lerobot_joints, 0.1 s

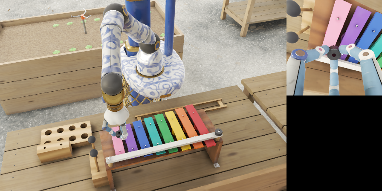R joints 55 40 40 82 -27 69 -91, 516 -258 259, -1 0 -100, 19 98 0, 23, tips 0 -20 146, 17 10 146, -17 10 146. Torso joints 541. Base. Camera 1171 -316 1040, -72 18 -67, 26 96 -3
{"j1.pos": 55.2, "j2.pos": 40.0, "j3.pos": 40.4, "j4.pos": 81.7, "j5.pos": -26.5, "j6.pos": 68.5, "j7.pos": -90.6, "grip.pos": 16, "thumb_x.pos": 0.0, "thumb_y.pos": -20.1, "thumb_z.pos": 145.8, "index_x.pos": 16.7, "index_y.pos": 9.6, "index_z.pos": 146.1, "middle_x.pos": -17.1, "middle_y.pos": 9.6, "middle_z.pos": 145.8, "t1.pos": 540.9, "forward.pos": 0.0, "left.pos": 0.0, "turn_left.pos": 0.0}

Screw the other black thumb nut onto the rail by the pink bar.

{"j1.pos": 51.6, "j2.pos": 48.7, "j3.pos": 42.3, "j4.pos": 65.9, "j5.pos": -31.6, "j6.pos": 76.3, "j7.pos": -110.0, "grip.pos": 6, "thumb_x.pos": 0.0, "thumb_y.pos": -7.5, "thumb_z.pos": 139.5, "index_x.pos": -1.2, "index_y.pos": -0.3, "index_z.pos": 136.2, "middle_x.pos": 0.9, "middle_y.pos": -0.3, "middle_z.pos": 135.8, "t1.pos": 540.9, "forward.pos": 0.1, "left.pos": 0.0, "turn_left.pos": 0.0}
